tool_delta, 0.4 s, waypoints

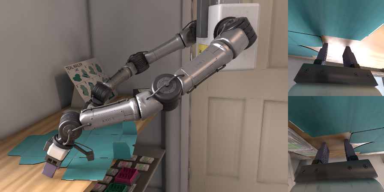R -287 463 1266, -46 89 4, -8 0 -100, 44. L -320 462 828, -47 88 4, -8 0 -100, 44. Base. Camera 483, -1 26 97, 100 2 0

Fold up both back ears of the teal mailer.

R501512503500500500500 L501493503500500500500
